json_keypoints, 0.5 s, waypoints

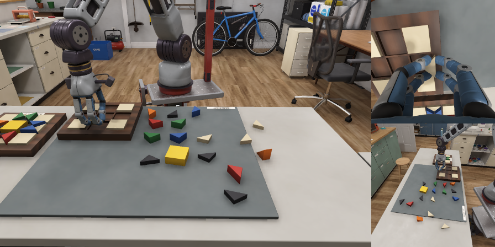R 693 -344 73, 2 5 -100, 94 -34 0, 5, tips 19 -10 146, 18 11 146, -18 11 146, -18 -11 146. Camera 1404 -242 443, -83 22 -50, 26 97 0
{"arm": {"points": [690.0, -350.6, 193.1, 681.0, -339.8, 73.3, 704.3, -348.3, 73.3], "thumb": [19.3, -10.0, 146.3], "index": [18.4, 10.8, 146.1], "middle": [-18.4, 11.5, 145.8], "ring": [-18.4, -10.7, 146.1]}}

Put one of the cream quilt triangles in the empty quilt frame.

{"arm": {"points": [680.7, -353.0, 188.3, 673.2, -343.4, 68.5, 692.5, -348.8, 68.5], "thumb": [18.3, -2.0, 143.0], "index": [19.4, -1.2, 141.1], "middle": [-17.4, 0.5, 141.8], "ring": [-17.4, 2.4, 141.1]}}
